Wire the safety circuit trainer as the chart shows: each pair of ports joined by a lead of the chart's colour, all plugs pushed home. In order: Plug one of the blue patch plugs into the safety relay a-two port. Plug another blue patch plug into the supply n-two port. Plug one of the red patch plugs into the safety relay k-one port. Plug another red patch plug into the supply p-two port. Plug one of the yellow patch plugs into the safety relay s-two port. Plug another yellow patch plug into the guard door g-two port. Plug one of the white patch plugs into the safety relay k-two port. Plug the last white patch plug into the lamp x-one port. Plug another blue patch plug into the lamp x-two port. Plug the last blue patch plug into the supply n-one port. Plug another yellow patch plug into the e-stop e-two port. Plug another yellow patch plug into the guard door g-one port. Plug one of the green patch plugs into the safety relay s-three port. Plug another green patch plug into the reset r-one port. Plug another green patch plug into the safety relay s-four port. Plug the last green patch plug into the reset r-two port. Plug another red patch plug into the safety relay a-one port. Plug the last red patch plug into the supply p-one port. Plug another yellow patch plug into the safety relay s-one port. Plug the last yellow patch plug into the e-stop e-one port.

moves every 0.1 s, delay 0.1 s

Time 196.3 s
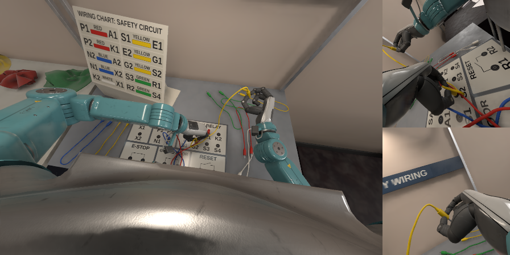C564 R552593333449524583574463556001t520535606i519557607m507545563e591600216 L504626301502600500402502479000t518464606i519446608m506457573e408570303

Lm500500497
Li498509495m500500497
Lt501494497i496505497m500500497
Lt501495498i496504498m500500497
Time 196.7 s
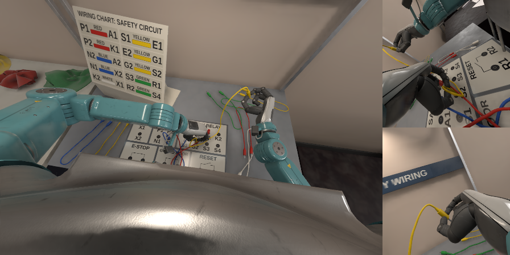C564 R552593333449524583574463556001t520535606i519557607m507545563e591600216 L504626301502600500402502479000t517463606i521446608m506457569e408570303

Li500505497m500500497
Lm500500497
Lm500500497
Lt501493496i501507496m500499498
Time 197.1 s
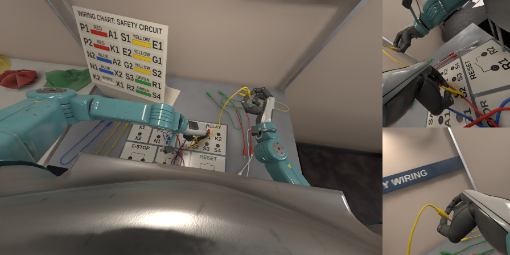C564 R552593333449524583574463556001t520535606i519557607m507545563e591600216 L505626301502600500402502479000t517464607i519446608m506457565e408570303

L499501500t501492496i501508496m500499498
L499503499500500501500i502508495
L499506499t502491495i502509495m500499499
L499510500t502489495i502510494
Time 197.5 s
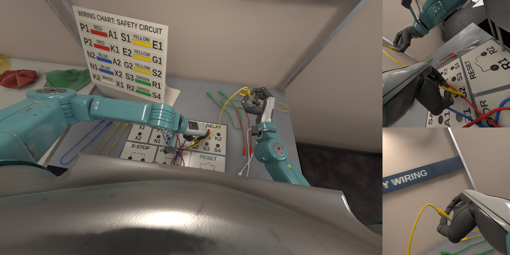C564 R552593333449524583574463556001t520535606i519557607m507545563e591600216 L504627301502600500402502479000t517463606i520446608m506456563e408570303

L498513500t502488494i500512493
L498515499t502486493i501513492
Rt500508496i501493496 L498516500t503485492i503514491
L498516500
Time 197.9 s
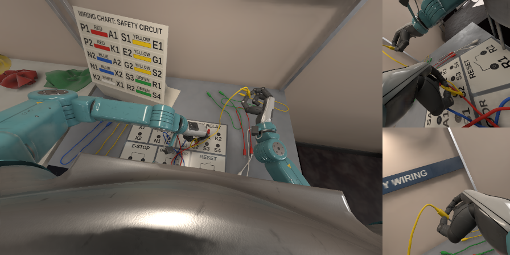C564 R552593333449524583574463556001t520535606i519557607m507545563e591600216 L505629301502600500402502479000t517464606i519446607m506455563e408571302

L499512499
Li503513494
hold
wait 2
L499506498t502487495i502511495
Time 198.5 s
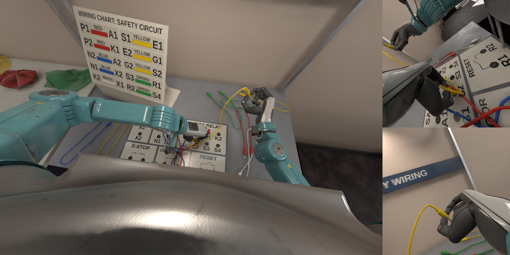C564 R552593333449524583574463556001t519535606i520557607m507545563e591600216 L505629301502600500402502479000t517464604i519447606m506455563e408571302

L499501498t501498502i500499500m500500502
L499498499t499513504i497482503m500501507
L499494499t499521503i497475502
L500486499t497522502i497476502
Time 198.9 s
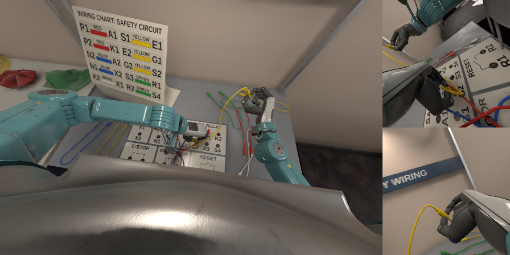C564 R552593333449524583574463556001t519535606i520557607m507545563e591600216 L504628300501600500402501479007t516469608i518439608m506456567e408571302

L501480501t499512501i498487500m500500506
L506476504502504499500t500505500
L511474508503508499500
L516474511505512498500
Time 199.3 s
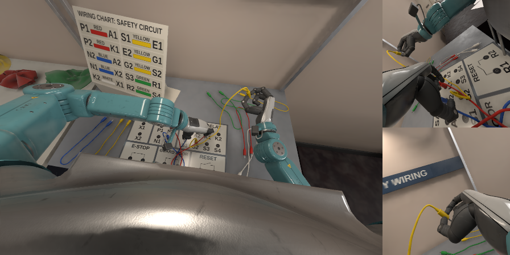C564 R552593333449524583574463556001t519535606i520557607m507545563e591600216 L506620302502600502401502483032t515485609i515420609m506456574e408568304

L518476513506515498500e514476518
L519477514506516497500i500501500
L520478514506517496500
L520479514506517496500
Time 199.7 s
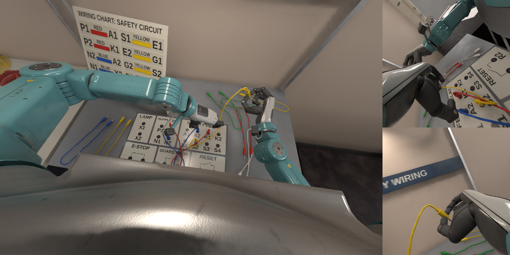C564 R552593333449524583574463556001t519535606i520557607m507545563e590600216 L513609307507599509400506505033t516486609i516420609m506456574e414559311

L519479515506516496500
L520479515505516495500
L520480514505516495500
L520480515505516495500
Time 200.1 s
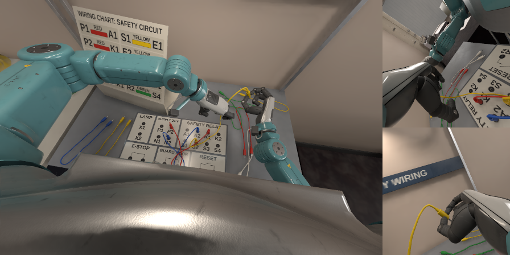C564 R552593333449524583574463556001t519535606i520557607m507545563e590600216 L522600314516598515405511530033t516486609i516421609m506456574e420551316

L520480515505516494500
L520481515504515494500
L520482514504515494500
L520482514504515494500
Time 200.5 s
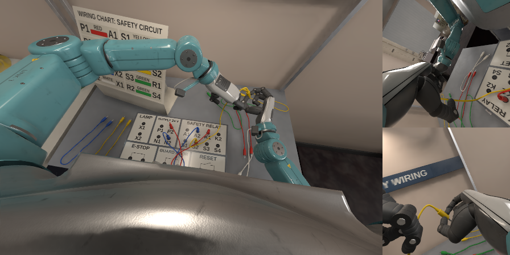C564 R552593333449524583574463556001t519535606i520557607m507545563e591600216 L531592320527595516416516551033t516486609i516421609m506456574e428548318

L520482515503515494500
L521483515503515494500
L521484515503515493500
L522485516502515493500
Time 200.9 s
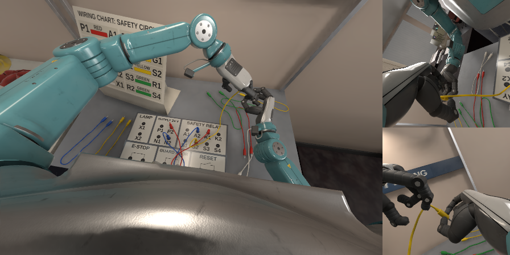C564 R552593333449524583574463556001t519535606i520557607m507545563e591600216 L541584326539591512431520570033t516486609i516421609m506456574e438550319

L521486515502514494500
L518491511501511495500
L512496507501507497500
L506500504501503498500
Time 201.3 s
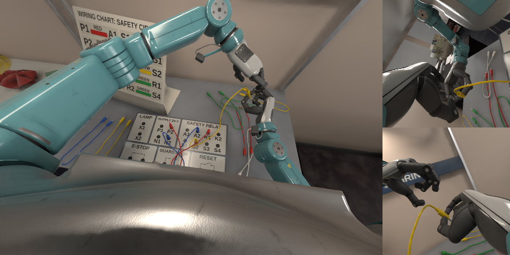C564 R552593333449524583574463556001t519535606i520557607m507545563e590600216 L549579331548587505447524581033t516486609i516421609m506456574e453549318

L502501502501501499500
hold
hold
Lt501497498i501502499
Lt501492498i501508499
